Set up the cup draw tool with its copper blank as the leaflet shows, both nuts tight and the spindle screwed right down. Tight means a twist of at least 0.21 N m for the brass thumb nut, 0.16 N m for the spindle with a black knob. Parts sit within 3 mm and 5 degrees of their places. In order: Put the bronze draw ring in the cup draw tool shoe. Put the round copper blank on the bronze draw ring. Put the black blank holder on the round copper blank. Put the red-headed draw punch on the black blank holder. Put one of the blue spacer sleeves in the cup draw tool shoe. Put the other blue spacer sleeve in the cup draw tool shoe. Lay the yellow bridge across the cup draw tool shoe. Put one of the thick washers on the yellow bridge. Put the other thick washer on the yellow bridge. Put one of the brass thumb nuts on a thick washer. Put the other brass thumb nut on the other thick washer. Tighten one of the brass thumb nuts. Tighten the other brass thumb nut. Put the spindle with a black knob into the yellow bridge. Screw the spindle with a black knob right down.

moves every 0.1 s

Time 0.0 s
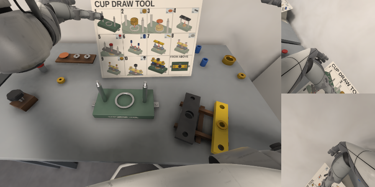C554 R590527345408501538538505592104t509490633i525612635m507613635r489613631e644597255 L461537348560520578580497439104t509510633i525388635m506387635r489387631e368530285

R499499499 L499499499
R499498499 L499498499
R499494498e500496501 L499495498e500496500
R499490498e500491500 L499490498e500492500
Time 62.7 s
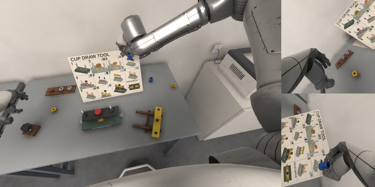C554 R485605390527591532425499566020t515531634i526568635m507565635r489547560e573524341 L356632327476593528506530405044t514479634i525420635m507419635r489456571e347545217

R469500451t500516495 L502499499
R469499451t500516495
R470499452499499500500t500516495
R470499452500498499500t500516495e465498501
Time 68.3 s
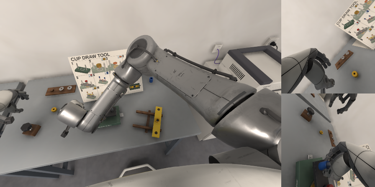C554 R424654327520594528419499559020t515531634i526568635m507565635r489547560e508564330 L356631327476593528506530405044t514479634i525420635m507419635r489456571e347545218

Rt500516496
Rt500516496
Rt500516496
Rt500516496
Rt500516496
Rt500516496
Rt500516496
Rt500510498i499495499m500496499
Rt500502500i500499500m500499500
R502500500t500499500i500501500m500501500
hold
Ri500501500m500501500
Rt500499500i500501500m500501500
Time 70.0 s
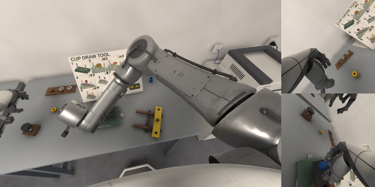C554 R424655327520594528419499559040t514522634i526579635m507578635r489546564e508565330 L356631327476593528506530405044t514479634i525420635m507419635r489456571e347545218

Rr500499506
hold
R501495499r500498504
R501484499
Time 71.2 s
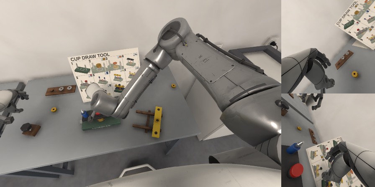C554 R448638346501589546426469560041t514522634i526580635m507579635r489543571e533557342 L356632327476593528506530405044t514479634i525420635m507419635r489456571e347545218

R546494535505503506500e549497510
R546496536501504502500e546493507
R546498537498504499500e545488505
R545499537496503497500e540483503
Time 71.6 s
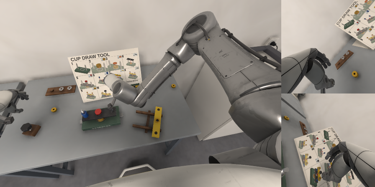C554 R466637362501588547430467564041t514522634i526580635m507579635r489543571e553554345 L356631327476593528506530405044t514479634i525420635m507419635r489456571e347545218

R545498537495503496500e539480501
R544497537494503495500e536480498
R545499537494504495500e533481497
R544499537494503495500e530480496
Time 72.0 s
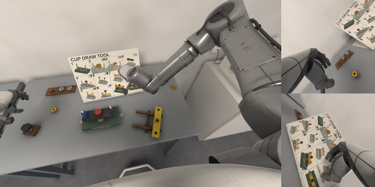C554 R485637377509592539431478569041t514522634i526580635m507579635r489543571e569546344 L356632327476593528506530405044t514479634i525420635m507419635r489456571e347545218

R544498537494503495500e527482495
R544497537494503495500e522483495
R545499537494504496500e520484494
R545499537494504496500
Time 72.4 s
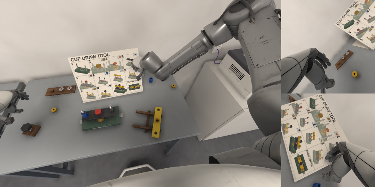C554 R503637393517594530433489574041t514522634i526580635m507579635r489543571e579538342 L356631327476593528506530405044t514479634i525420635m507419635r489456571e347545218

R544500536494503495500
R543501536494503495500e511496497
R538511532495503496500
R528530522497502498500
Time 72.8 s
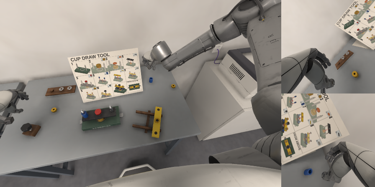C554 R520641407524595521436499577041t514522634i526580635m507579635r489543571e584537341 L356632327476593528506530405044t514479634i525420635m507419635r489456571e347546218

R515545511499501499500
R506547503
R502539499
R501528498501500500500e494527501
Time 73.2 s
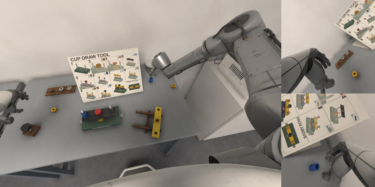C554 R522657408525595520436500577041t514522634i526580635m507579635r489543571e584552341 L356632327476593528506530405044t514479634i525420635m507419635r489456571e347546217

R500517498
R500507498
hold
hold
hold
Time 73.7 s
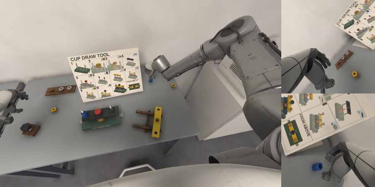C554 R522661408525595521436500577041t514522634i526580635m507579635r489543571e583556341 L356631327476593528506530405044t514479634i525420635m507419635r489456571e347545217

hold
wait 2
R501507499
R501515498
R501519498
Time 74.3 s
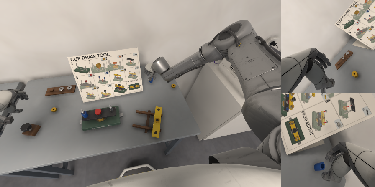C554 R522664408525595520436500577041t514522634i526580635m507579635r489543571e583559341 L356631327476593528506530405044t514479634i525420635m507419635r489456571e347545218

R501517499
R501513499
R501510499
R501506499
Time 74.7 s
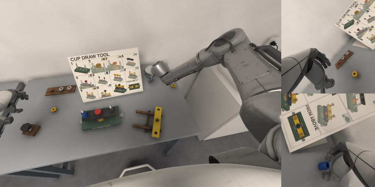C554 R522671408525595520436500577041t514522634i526580635m507579635r489543571e582565341 L356631327476593528506530405044t514479634i525420635m507419635r489456571e347545217

hold
hold
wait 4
Rt501504500i499496500m500497500
Rt501506500i499495500m500496500
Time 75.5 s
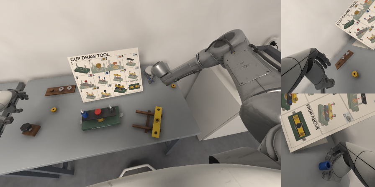C554 R522671408525595521436500577040t514523634i526579635m507578635r489543571e582566341 L356631327476593528506530405044t514479634i525420635m507419635r489456571e347545217

Ri500495500m500496500
Rt501505500i500495500m500496500
Rt501504500i500495500m500496500
Rt501505500i500495500m500496500
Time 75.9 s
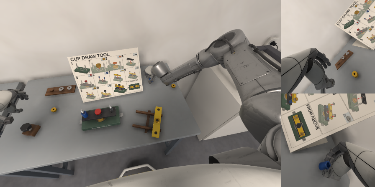C554 R522671408525595521436500577026t515530634i525571636m507572635r489543571e582566341 L356631327476593528506530405044t514479634i525420635m507419635r489456571e347545217

Rt500499500i500495500m500496500
Rt500499500i500499500m500496501
Rm500496500
Rm500495500
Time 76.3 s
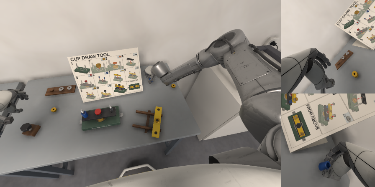C554 R522671408525595521436500577024t515528635i526570636m507568636r489543571e582565341 L356631327476593528506530405044t514479634i525420635m507419635r489456571e347545217

Rm500494500
Rt501507499i500497499m500498499
Rt501511498i499495499m499498498r500500497
Rt501511497
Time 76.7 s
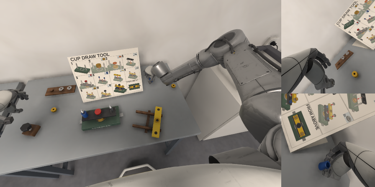C554 R522671408525595521436500577021t515531634i526569636m507566635r489543570e582566341 L356631327476593528506530405044t514479634i525420635m507419635r489456571e347545217

R501494499t501510497i499495498m500496498r500500497
R501484499t501511497i499493498m500495498r500500497e497484503
R501470499t500511497i499492498r500500497e499473504
R501459499t500512497r500500497e502465503
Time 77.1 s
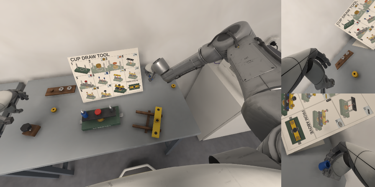C554 R522663408525595521436500577020t515531634i526569636m507566635r489543566e582560341 L356632327476593528506530405044t514479634i525420635m507419635r489456571e347545217

R501451499t501513497i499491498m500495498r500501497e503457501
R501445499t501515496i499490497m500494497r500501497
R498443495t501516495r500501497
R493445488499499499500t501516496r500501498
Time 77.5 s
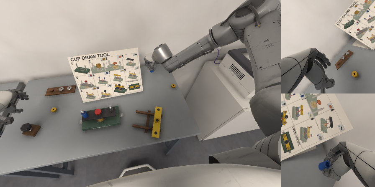C554 R521641407525595521436499577019t516532634i526569636m507565634r489544562e585541341 L356632327476593528506530405044t514479634i525420635m507419635r489456571e347546217

R484455478499498500500t500516495e499467496
R474470466500497500500t500516495i498490497r500502499e496481498
R468484458500496499500t500516495e491491501
R465493455499496499500t500516495e484496504
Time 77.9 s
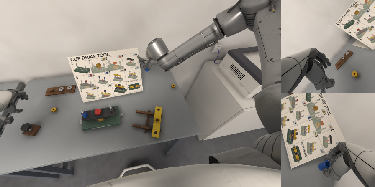C554 R509630393524594522433500574019t516532634i526569636m507565634r489546561e585531339 L356631327476593528506530405044t514479634i525420635m507419635r489456571e347545218

R464498454499496500500t500516495m500495498e478500506
R465500454500496500500t500516495e477500506
R465500454500495500500t500516496e474502506
R465500454499495500500t500516495e471503506
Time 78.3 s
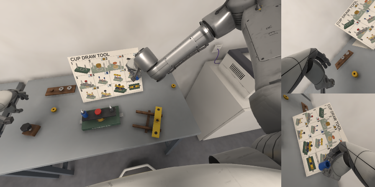C554 R496630377523594524429500570019t516532634i526569636m507565634r489547560e576531342 L356632327476593528506530405044t514479634i525420635m507419635r489456571e347545217

R464499455499496500500t500516495e468503506
R465499455500496500500t500516495e465504505
R465499454500496500500t500515495e463504504
R465499454500495500500t500515496e459504502
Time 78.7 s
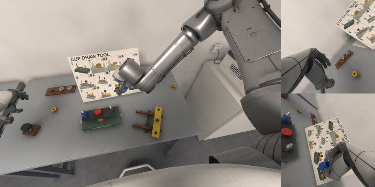C554 R481630358521594525425500566019t516532634i526569636m507565634r489547560e562532344 L356632327476593528506530405044t514479634i525420635m507419635r489456571e347545218

R465499454499495500500t500516496e457504500
R465499455499496500500t500516496e455505498
R468501457500496500500t500516496e458509497
R472504463500496500500t500516495e462511496
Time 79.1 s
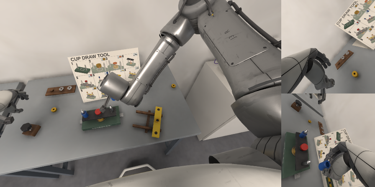C554 R465631338520594526420500560019t515532634i526569636m507565634r489547560e545534343 L356632327476593528506530405044t514479634i525420635m507419635r489456571e347545218

R481509474t500516495e472511497
R492512488500499501500t500516495
R499511496t500515495i498489496 L502499499
R502505499t500515495
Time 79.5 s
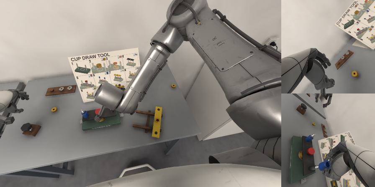C554 R461636333519595526419500559019t515532634i526568635m507565634r489547560e538540343 L356632327476593528506530405044t514479634i525420635m507419635r489456571e347546218

Rt500516496m499496499
Rt500516496i498490497
Rt500516496
Rt500516495
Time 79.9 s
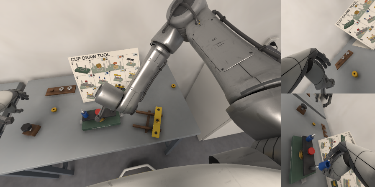C554 R461636333519595526419500559019t516532634i526569635m506565635r489547560e538540343 L356632327476593528506530405044t514479634i525420635m507419635r489456571e347546218

Rt499515495m500495498
Rt499515495i498489496
Rt499515495
Rt499515495
